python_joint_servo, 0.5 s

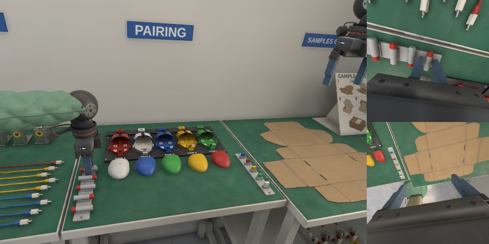R joints -16 126 25 111 124 -83 31, 644 -438 332, 0 0 -100, 0 -100 0, 110. L joints 102 55 -111 106 94 -77 139, 757 312 20, 0 0 -100, 100 -2 0, 25. Torso joints 529. Base. Camera 123 217 494, 85 -27 -45, -26 -96 8
right.servo_j([-0.277, 2.198, 0.435, 1.931, 2.164, -1.441, 0.548])
right.gripper.move(0.110)
left.servo_j([1.788, 0.952, -1.938, 1.856, 1.634, -1.347, 2.422])
left.gripper.move(0.025)
torso.move(0.529)
base.move(0.000, 0.000, 0.000)

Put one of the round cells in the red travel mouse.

left.servo_j([1.807, 0.953, -1.933, 1.857, 1.651, -1.366, 2.415])
left.gripper.move(0.000)
